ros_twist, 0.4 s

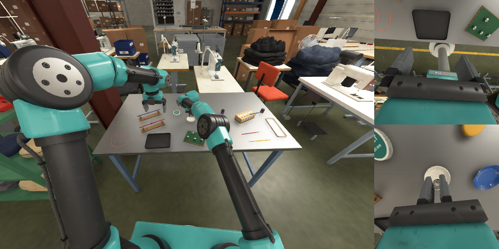R 861 35 60, 26 3 -97, 14 -99 1, 15. L 623 229 270, 0 0 -100, 0 -100 0, 94. Camera 53 6 687, 73 6 -68, 8 -100 0

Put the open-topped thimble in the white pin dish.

right_twist: {linear: {x: 0.002, y: 0.002, z: -0.008}, angular: {x: 0.00, y: 0.01, z: 0.00}}
right_gripper: {position: 0.010}
left_twist: {linear: {x: 0.000, y: 0.000, z: 0.000}, angular: {x: 0.00, y: 0.00, z: 0.00}}
left_gripper: {position: 0.094}
